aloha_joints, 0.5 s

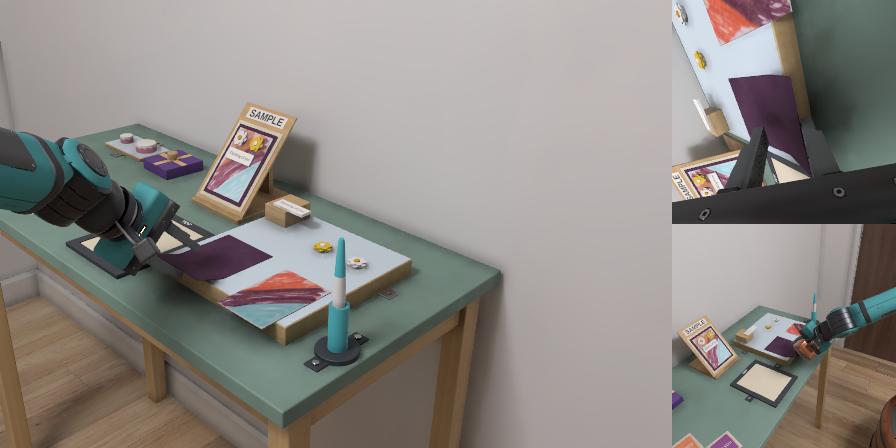R joints -35 -5 123 -45 28 -28, 628 303 27, 70 8 -71, -71 -8 -70, 35. Camera 200 -511 514, 60 68 -43, 76 -65 4
[-0.604, -0.087, 2.150, -0.779, 0.484, -0.491, 0.31]

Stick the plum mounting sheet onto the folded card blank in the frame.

[-0.603, -0.095, 2.134, -0.753, 0.500, -0.522, 0.31]
